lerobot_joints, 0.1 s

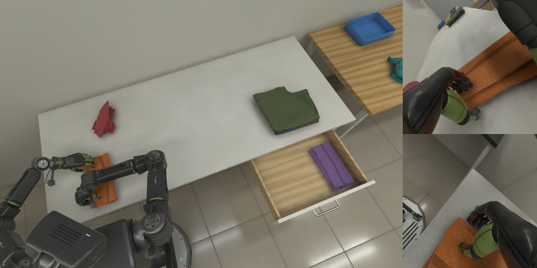R joints 67 13 -86 106 70 -65 -1, 322 101 820, -2 -13 -99, -4 99 -13, 49, tips 15 15 124, 21 79 125, 4 79 125, -13 79 122, -27 81 109. L joints 63 39 -71 82 106 -60 -59, 501 106 823, 1 -13 -99, -4 99 -13, 49, tips 15 -15 124, 21 -79 126, 4 -79 125, -13 -80 122, -28 -81 109. Torso joints 376. Base. Camera -84 -364 2066, 41 -13 -90, -33 -94 -2
{"right_j1.pos": 67.1, "right_j2.pos": 12.9, "right_j3.pos": -86.5, "right_j4.pos": 105.6, "right_j5.pos": 69.6, "right_j6.pos": -64.5, "right_j7.pos": -1.1, "right_grip.pos": 51, "right_thumb_x.pos": 14.7, "right_thumb_y.pos": 14.7, "right_thumb_z.pos": 124.2, "right_index_x.pos": 20.9, "right_index_y.pos": 78.6, "right_index_z.pos": 125.0, "right_middle_x.pos": 3.9, "right_middle_y.pos": 79.5, "right_middle_z.pos": 125.0, "right_ring_x.pos": -12.6, "right_ring_y.pos": 79.4, "right_ring_z.pos": 121.8, "right_little_x.pos": -27.3, "right_little_y.pos": 81.4, "right_little_z.pos": 109.4, "left_j1.pos": 62.8, "left_j2.pos": 39.5, "left_j3.pos": -71.2, "left_j4.pos": 82.3, "left_j5.pos": 105.8, "left_j6.pos": -60.3, "left_j7.pos": -58.5, "left_grip.pos": 51, "left_thumb_x.pos": 14.6, "left_thumb_y.pos": -14.9, "left_thumb_z.pos": 124.4, "left_index_x.pos": 20.9, "left_index_y.pos": -79.1, "left_index_z.pos": 125.5, "left_middle_x.pos": 3.5, "left_middle_y.pos": -78.8, "left_middle_z.pos": 125.4, "left_ring_x.pos": -12.7, "left_ring_y.pos": -79.9, "left_ring_z.pos": 121.6, "left_little_x.pos": -27.6, "left_little_y.pos": -81.5, "left_little_z.pos": 109.2, "t1.pos": 376.5, "forward.pos": 0.0, "left.pos": 0.0, "turn_left.pos": 0.0}

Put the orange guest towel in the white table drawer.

{"right_j1.pos": 66.8, "right_j2.pos": 13.1, "right_j3.pos": -86.7, "right_j4.pos": 105.6, "right_j5.pos": 69.3, "right_j6.pos": -64.3, "right_j7.pos": -1.3, "right_grip.pos": 52, "right_thumb_x.pos": 14.7, "right_thumb_y.pos": 14.4, "right_thumb_z.pos": 124.3, "right_index_x.pos": 20.9, "right_index_y.pos": 78.0, "right_index_z.pos": 125.1, "right_middle_x.pos": 4.0, "right_middle_y.pos": 79.6, "right_middle_z.pos": 124.9, "right_ring_x.pos": -12.6, "right_ring_y.pos": 78.7, "right_ring_z.pos": 121.9, "right_little_x.pos": -27.4, "right_little_y.pos": 80.7, "right_little_z.pos": 109.4, "left_j1.pos": 62.5, "left_j2.pos": 39.2, "left_j3.pos": -71.3, "left_j4.pos": 81.9, "left_j5.pos": 105.7, "left_j6.pos": -60.2, "left_j7.pos": -58.8, "left_grip.pos": 52, "left_thumb_x.pos": 14.8, "left_thumb_y.pos": -15.4, "left_thumb_z.pos": 124.4, "left_index_x.pos": 20.9, "left_index_y.pos": -79.3, "left_index_z.pos": 125.6, "left_middle_x.pos": 3.6, "left_middle_y.pos": -78.9, "left_middle_z.pos": 125.4, "left_ring_x.pos": -12.6, "left_ring_y.pos": -80.3, "left_ring_z.pos": 121.6, "left_little_x.pos": -27.6, "left_little_y.pos": -81.6, "left_little_z.pos": 109.2, "t1.pos": 376.5, "forward.pos": 0.0, "left.pos": 0.0, "turn_left.pos": 0.0}
